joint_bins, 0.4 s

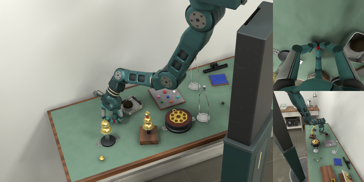R joints -1 17 60 39 -60 107, 497 65 836, 0 0 -100, -52 -86 0, 11, tips 0 -14 152, 11 6 153, -13 8 153. Torso joints 842. Base. Camera -452 1084 2179, 47 -60 -65, -82 -56 -8

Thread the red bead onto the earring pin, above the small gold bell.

128 125 140 125 121 134 0 128 130 127 125 127 126 131 126 126 128 128 128 128
